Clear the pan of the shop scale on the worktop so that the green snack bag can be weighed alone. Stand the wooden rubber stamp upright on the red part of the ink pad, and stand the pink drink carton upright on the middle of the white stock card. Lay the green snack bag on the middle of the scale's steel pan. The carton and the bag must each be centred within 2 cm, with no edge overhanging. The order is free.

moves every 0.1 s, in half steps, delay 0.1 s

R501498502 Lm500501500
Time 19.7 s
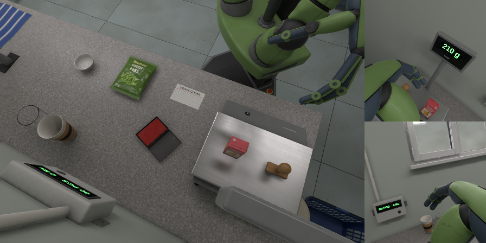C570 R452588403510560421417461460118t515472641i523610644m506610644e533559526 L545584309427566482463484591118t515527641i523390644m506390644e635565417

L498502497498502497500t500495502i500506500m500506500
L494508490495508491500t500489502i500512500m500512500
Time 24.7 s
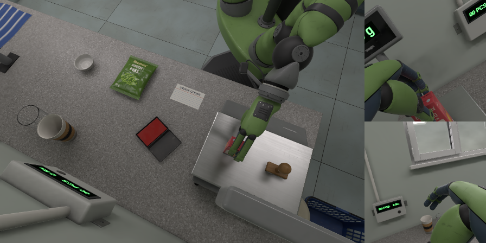C570 R452588403510560421417461460118t515472641i523610644m506610644e533559526 L527631281484593467541537584034t515483647i523435644m506434644e610555385

Lt499500500i500506500m500505500
Li500507499m500506500
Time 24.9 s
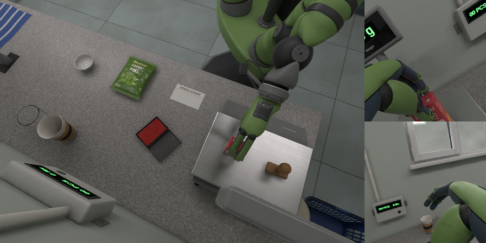C570 R452588403510560421417461460118t515472641i523610644m506610644e533559526 L527631281484593467541537584031t515482647i523437645m506435644e610555385

Li500508499m500506499
Li500508499m500506499
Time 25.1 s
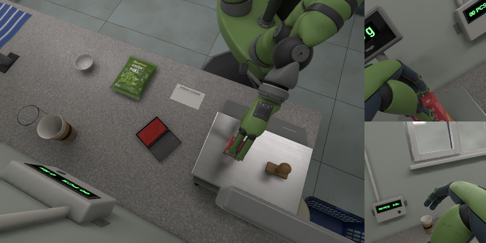C570 R452588403510560421417461460118t515472641i523610644m506610644e533559526 L527631281484593467541537583030t514484646i524440645m506438645e610555385

Lt501500500i499502499m500506499
Lm500506499
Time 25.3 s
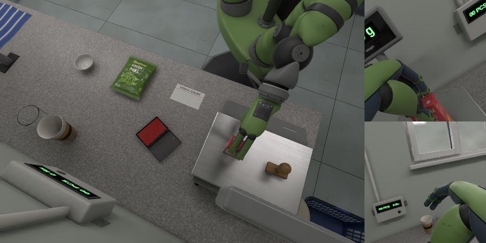C570 R452588403510560421417461460118t515472641i523610644m506610644e533559526 L527631281484593467541537583029t514485646i524442645m506440644e610555385

Lm500506499
Lt500498500i500504499m500501499
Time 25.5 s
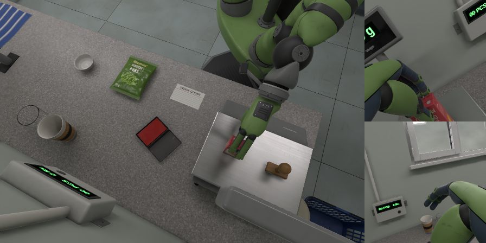C570 R452588403510560421417461460118t515472641i523610644m506610644e533559526 L527631281484593467541537583029t515486646i523441644m506442644e610555385

Lt500494501i499506499m500502499
L501496502t500493500i499506498
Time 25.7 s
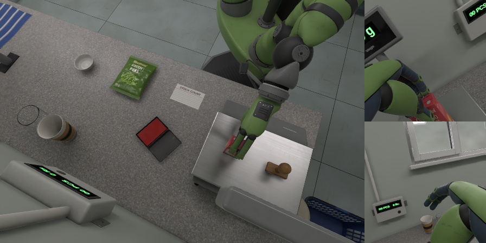C570 R452588403510560421417461460118t515472641i523610644m506610644e533559526 L527631281484593467541537583029t515486646i523441644m506442644e610555385

L503476501t500493501m500503499
L500452504499502498500
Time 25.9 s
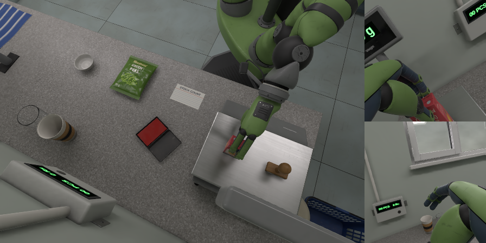C570 R452588403510560421417461460118t515472641i523610644m506610644e533559526 L527631281484593467541537583027t515485647i523443644m506442644e610555385

L488440527498512501500i500505499
L473448559498524501500
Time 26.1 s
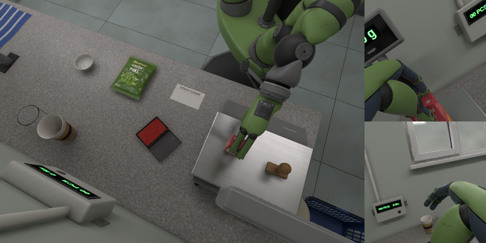C570 R452588402510560421417461460118t515472641i523610644m506610644e533559526 L527628281484593467541537583027t515484647i523443644m506442644e611555385

L460470584499534503500
L454492597499540503500i499505498
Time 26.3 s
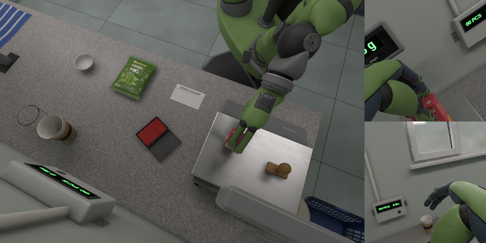C570 R452588403510560421417461460118t515472641i523610644m506610644e533559526 L524622287481593468548537579027t515484647i523444644m506442644e618556388

L451510601499544503500
L451514604499544503500
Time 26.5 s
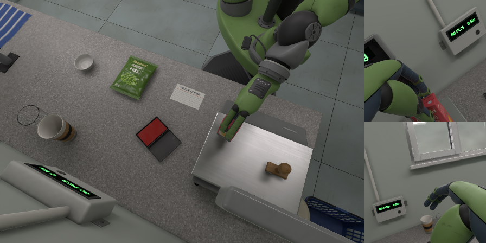C570 R452588403510560421417461460118t515472641i523610644m506610644e533559526 L519622296476592470558538572026t515484647i523444644m506442644e622558388

L449516605499546503500
L449514605499546503500
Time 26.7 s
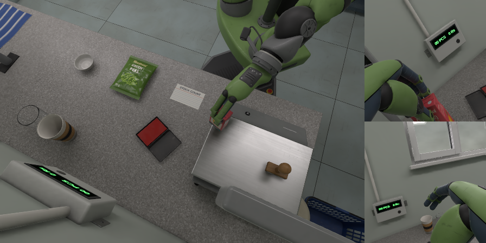C570 R452588403510560421417461460118t515472641i523610644m506610644e533559526 L515624305472592473567539563026t515484647i523444644m506442644e626559386

L450516602499546503500
L450518599499544503500
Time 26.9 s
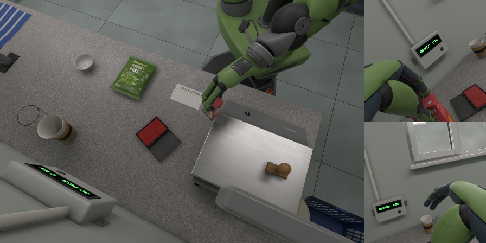C570 R452588403510560421417461460118t515472641i523610644m506610644e533559526 L511625312469592476573539556026t515484647i523444644m506442644e628560385

L452526594499544503500
L455532587499544503500
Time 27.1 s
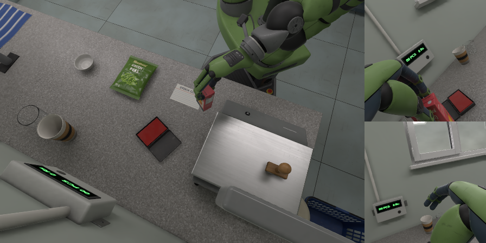C570 R452588403510560421417461460118t515472641i523610644m506610644e533559526 L505627324464591481581540542026t515484647i523444644m506442644e631562378

L462540575499542503500
L469542563499538503500
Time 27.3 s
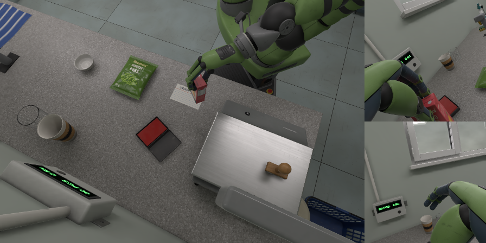C570 R452588403510560421417461460118t515472641i523610644m506610644e533559526 L501630331461591486586541530026t515484647i523444644m506442644e632563371

L477544550501534502500
L484546537501530502500
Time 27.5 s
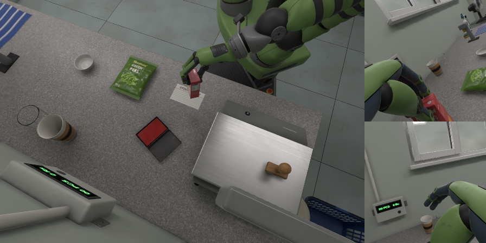C570 R452588403510560421417461460118t515472641i523610644m506610644e533559526 L498633336460591489588542522026t515484647i523444644m506442644e631564368

L487546526501526502500
L489548522499524503500
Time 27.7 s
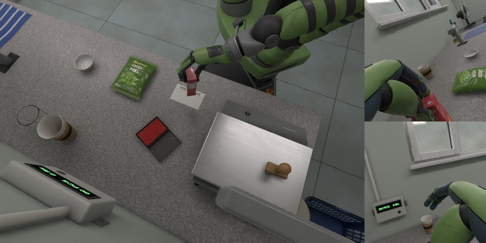C570 R452588403510560421417461460118t515472641i523610644m506610644e533559526 L496637339459591493590542514026t515484647i523444644m506442644e631567360

L494550517499522503500
L497552511499520503500
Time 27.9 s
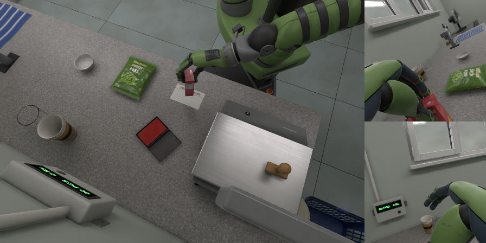C570 R452588403510560421417461460118t515472641i523610644m506610644e533559526 L495643342457590497590543505026t515484647i523444644m506442644e630571351

L499540507501514502500
L500520504500508500500
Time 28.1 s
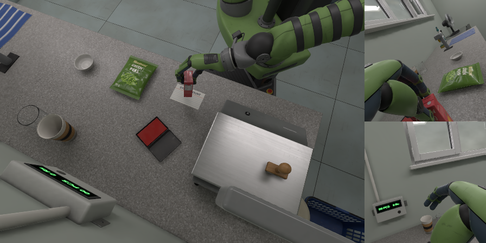C570 R452588403510560421417461460118t515472641i523610644m506610644e533559526 L494648343457590500590543500026t515484647i523444644m506442644e629574345

hold
hold
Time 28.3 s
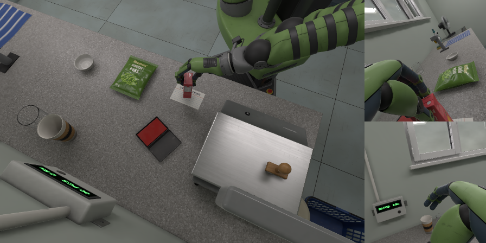C570 R452588402510560421417461460118t515472641i523610644m506610644e533559526 L494650343457590501590543498026t515484647i523444644m506442644e629574344

hold
hold
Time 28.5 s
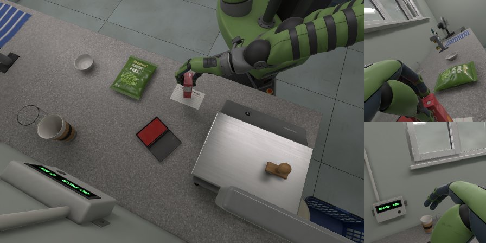C570 R452588403510560421417461460118t515472641i523610644m506610644e533559526 L494650343457590501590543498026t515484647i523444644m506442644e629574344

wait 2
L499510503
L498522504
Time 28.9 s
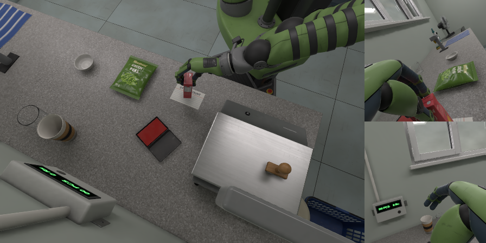C570 R452588402510560421417461460118t515472641i523610644m506610644e533559526 L494650343457590501590543498026t515484647i523444644m506442644e629574344

L498530504
L499528503
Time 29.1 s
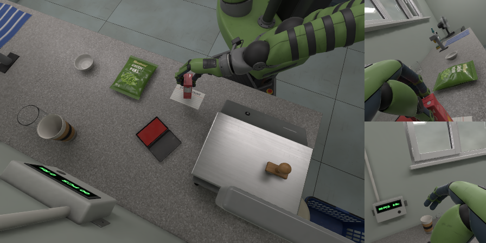C570 R452588402510560421417461460118t515472641i523610644m506610644e533559526 L494652343457590501590543498026t515484647i523444644m506442644e626573344

L501524502
L501520502
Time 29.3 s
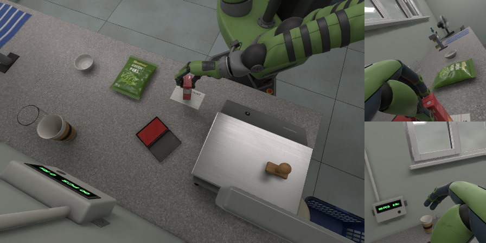C570 R452588402510560421417461460118t515472641i523610644m506610644e533559526 L494655343457590501590543498026t515484647i523444644m506442644e624572345

L501512502t500497500i500499499m500499499
Lt500503500i500490500m500491500
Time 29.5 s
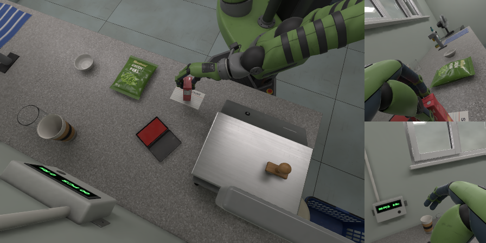C570 R452588402510560421417461460118t515472641i523610644m506610644e533559526 L494657343457590501590543498026t515484647i523444644m506442644e624572345

L501500502t500506499i500485500m500487499
Lt500507499i500486500m500488500
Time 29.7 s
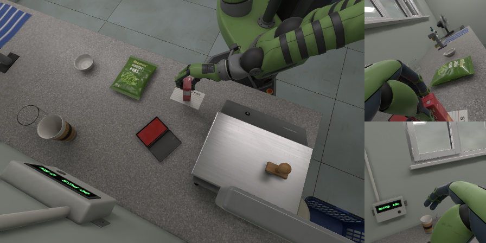C570 R452588402510560421417461460118t515472641i523610644m506610644e533559526 L494658343457590501590543498033t515485647i523438644m506437644e623571345

hold
Li500497500
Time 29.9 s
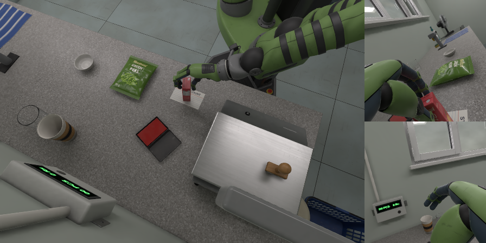C570 R452588403510560421417461460118t515472641i523610644m506610644e533559526 L494658343457590501590543498046t515490646i523429644m506429644e623571345

hold
hold
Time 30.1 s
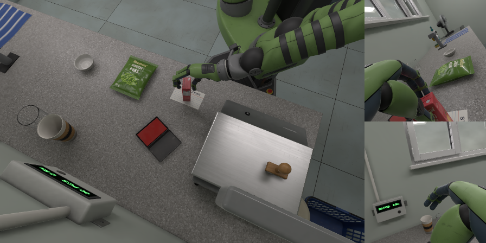C570 R452588403510560421417461460118t515472641i523610644m506610644e533559526 L494658343457590501590543498049t515491646i523427644m506427644e623571345

hold
hold
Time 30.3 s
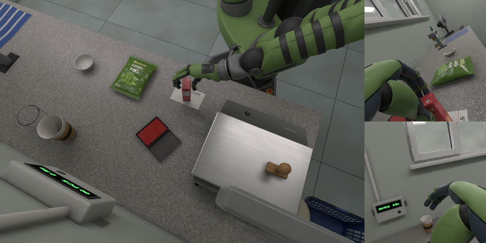C570 R452588403510560421417461460118t515472641i523610644m506610644e533559526 L494658343457590501590543498049t515491646i523427644m506427644e623571345

Lt500504500i500496500m500496500
hold
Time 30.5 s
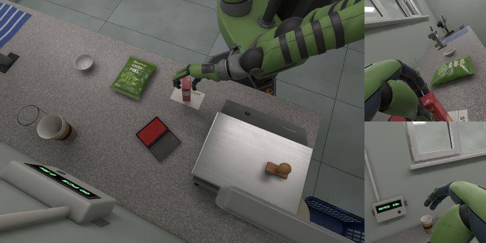C570 R452588403510560421417461460118t515472641i523610644m506610644e533559526 L494658343457590501590543498049t515491646i523427644m506427644e623571345

Li500497500
hold
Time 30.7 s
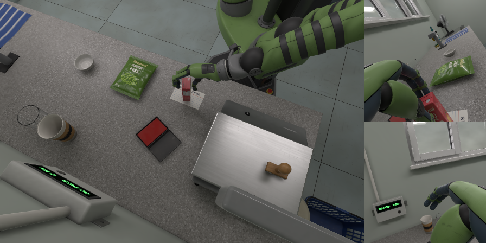C570 R452588403510560421417461460118t515472641i523610644m506610644e533559526 L494658343457590501590543498054t515494646i523424644m506424644e623571345

L504486502t500502500i500499500m500499500
L505462502
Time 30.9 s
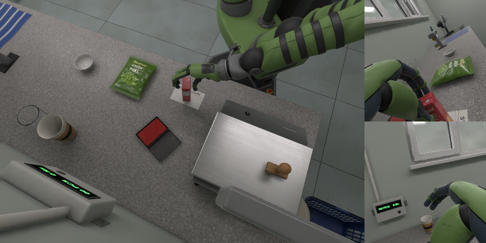C570 R452588403510560421417461460118t515472641i523610644m506610644e533559526 L494658343457590501590543498056t515495646i523424644m506423644e623571345

L516436496502496499500
L528418484502488499500
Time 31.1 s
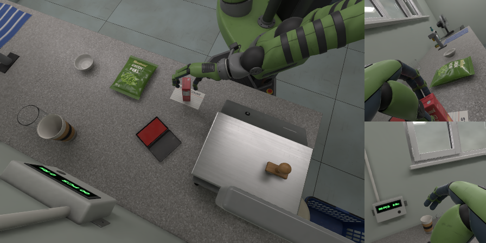C570 R452588402510560421417461460118t515472641i523610644m506610644e533559526 L494656343457590500590543498058t515496646i523423644m506423644e625572345

L538418474502480499500
L542436465502472499500
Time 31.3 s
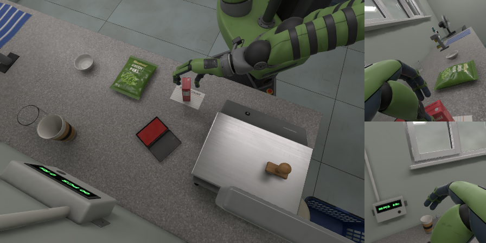C570 R452588402510560421417461460118t515472641i523610644m506610644e533559526 L497647341457590499590543502059t515496646i523423644m506423644e634574348

L544458459503468498500e536478576
L543472455503464498500e523474581
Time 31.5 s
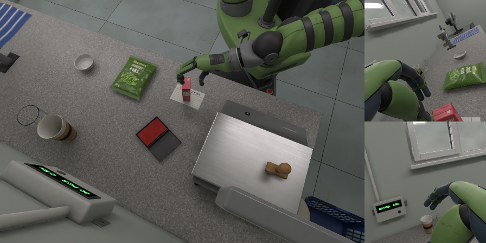C570 R452588403510560421417461460118t515472641i523610644m506610644e533559526 L500641338458591496590542510059t515496646i523423644m506423644e637572355

L544476452502464499500e516474581
L546478451501462497500e509474585
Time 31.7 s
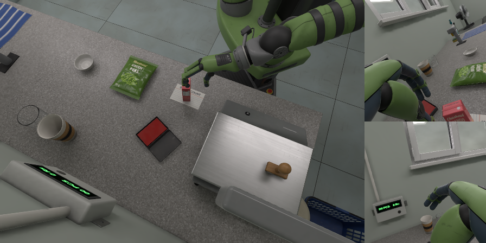C570 R452588403510560421417461460118t515472641i523610644m506610644e533559526 L504639333459591493588542521059t515496646i523423644m506423644e639570362

L550476446502460496500e504474588
L553474443502456496500e497476589
